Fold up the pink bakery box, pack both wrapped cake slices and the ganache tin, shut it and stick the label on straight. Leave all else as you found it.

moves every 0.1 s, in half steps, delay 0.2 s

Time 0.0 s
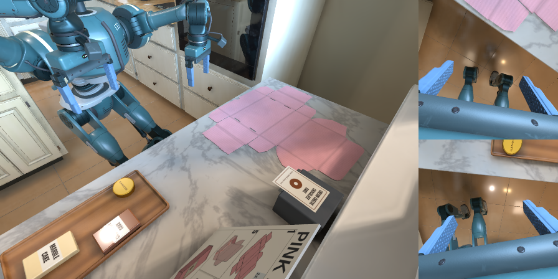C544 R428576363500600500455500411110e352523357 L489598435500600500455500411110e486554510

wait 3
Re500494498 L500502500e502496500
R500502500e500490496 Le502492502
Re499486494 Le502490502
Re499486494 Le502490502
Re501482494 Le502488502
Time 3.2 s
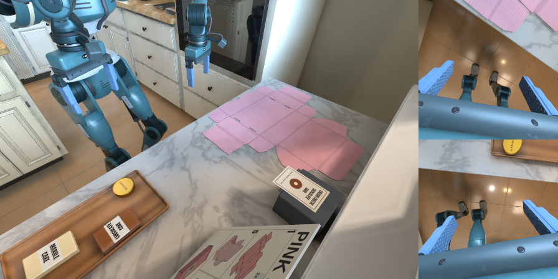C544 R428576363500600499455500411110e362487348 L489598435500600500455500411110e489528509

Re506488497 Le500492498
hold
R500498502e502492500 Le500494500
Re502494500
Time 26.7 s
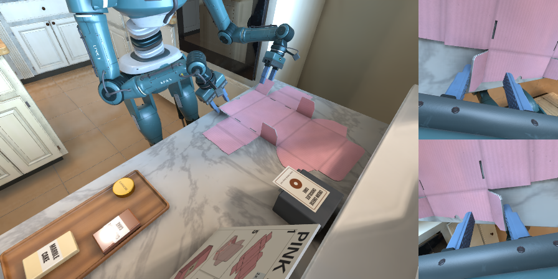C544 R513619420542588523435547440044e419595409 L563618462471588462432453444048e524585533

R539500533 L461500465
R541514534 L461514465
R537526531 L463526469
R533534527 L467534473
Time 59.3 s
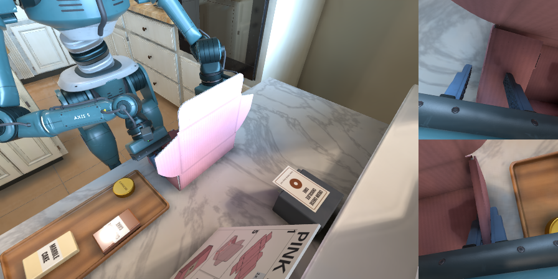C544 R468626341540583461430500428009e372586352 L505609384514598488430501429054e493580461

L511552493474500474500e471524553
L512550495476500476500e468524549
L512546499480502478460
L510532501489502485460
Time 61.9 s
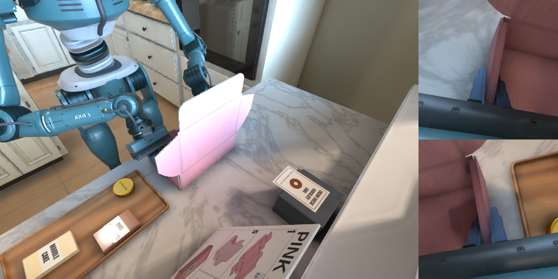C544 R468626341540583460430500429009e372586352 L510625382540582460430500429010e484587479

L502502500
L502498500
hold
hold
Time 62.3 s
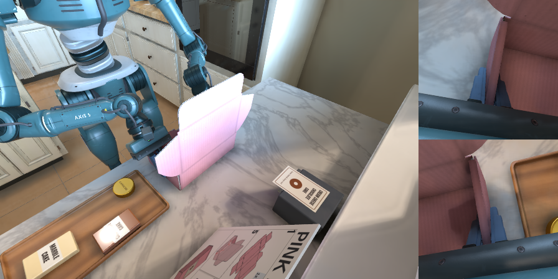C544 R468626341540583460430500429009e372587352 L509625382540583461430500429010e484587479

hold
R500500500500500500500
hold
hold
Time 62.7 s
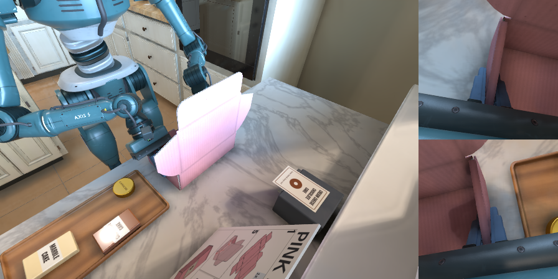C544 R468626341540582460430500429009e372587352 L509624382540583460430500429010e484587479

hold
R500502500502500500527 L500502500500500498526
hold
hold
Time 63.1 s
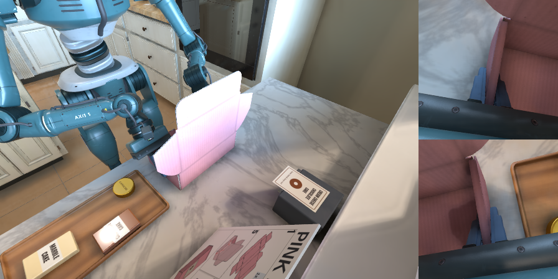C544 R468626341541582460430500429009e372587353 L510624382540582460430500429010e484587479

hold
hold
hold
R498500498498500500535 L498502500498500500515
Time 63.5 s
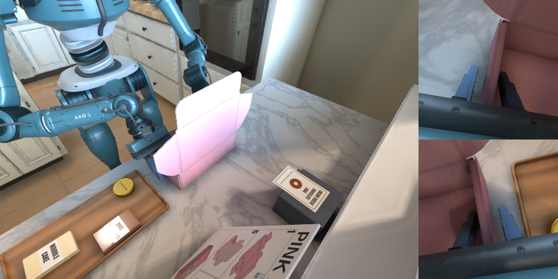C544 R468626341540583461430500429036e372587352 L510624382541582460430501429036e484587479

R492470505500500502500 L494480505
R481428512504500504500 L489450511
R463404509509498509500 L487424515500508498500
R444412503516498517500 L489420515502518500500
R423450487520500520500 L495420514506536499500
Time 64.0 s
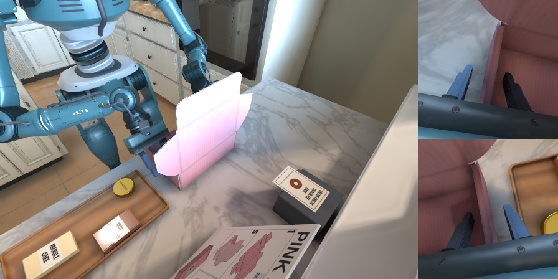C544 R467619342539584461430500429054e372586351 L509620383541582460430500429051e485587480

R407496466520500520500 L503422516508554501500
R394528455520500520500e417478471 L514420517508564501500
R393534453520500520500 L519422514508568501500
R427524466513500515500 L523424514508568501500
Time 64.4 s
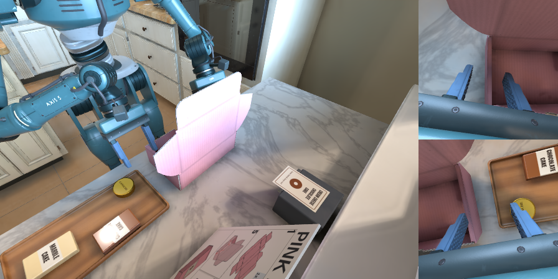C544 R452608340528592473430500429071e366583346 L508603387530583454415502448051e493580484

R469510485 L528424516508568501500
L533426511508568501500
L537430505510566501500
L545438490508568501500
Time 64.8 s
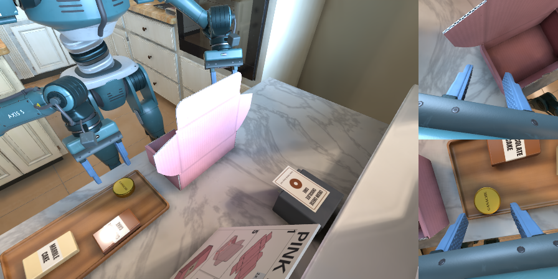C544 R436613333519596482430500428071e353579342 L512587390506586450400504495051e506567488

L554450475508568501500
L559462465508568501500
L561470458508566501500
L543482470506548499500
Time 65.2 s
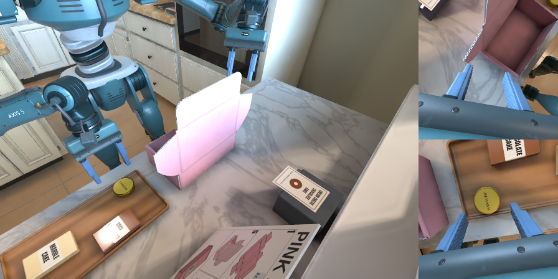C544 R436613333519596482430500429071e353579342 L522574389483589458409503542051e515556478

L519492486
L504500500502504498500
hold
hold
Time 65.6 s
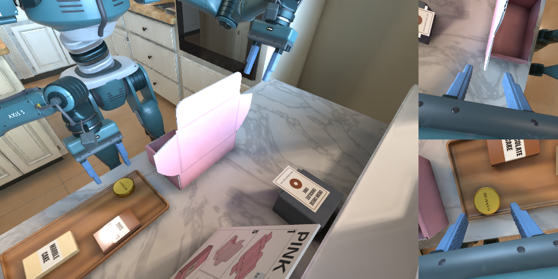C544 R436613333519596482430500429071e353579342 L530569383470591470429500570051e518548463

hold
hold
R504524498 L493522493
R509546493 L487544485
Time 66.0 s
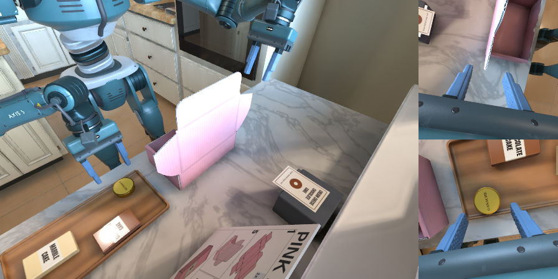C544 R436613333519596482430500429071e353579342 L530569383471591471429500570051e518548462

R511558491 L482554482
R513552491 L482552484
R509544493 L482552484
R506532495 L483550486
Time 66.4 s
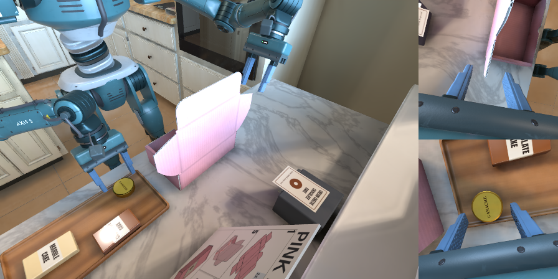C544 R438622331519597482430500429071e354580344 L528577380471591471429500570051e516551462

R502516496 L491532491
R502506498500500500500
hold
R500500500500500500497 L500500500500500500497
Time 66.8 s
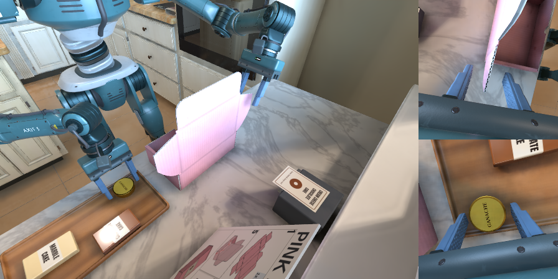C544 R439628330519597482430500428071e354582345 L525586378471591471429500570051e514556461

R500498500
L500500500500500500497
R500500500500500500497
R500500500 L500500500500500500497
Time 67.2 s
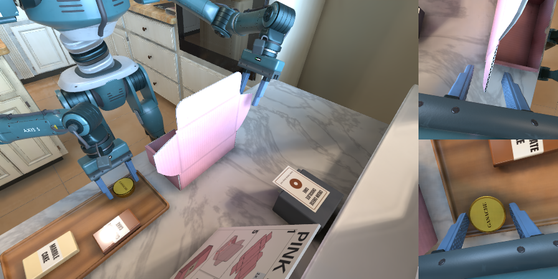C544 R439628330519597482430500428068e354582345 L525586378471591471429500570045e514556461

R500500500500500500497
L500500500500500500497
R500500500500500500497
L500500500500500500497
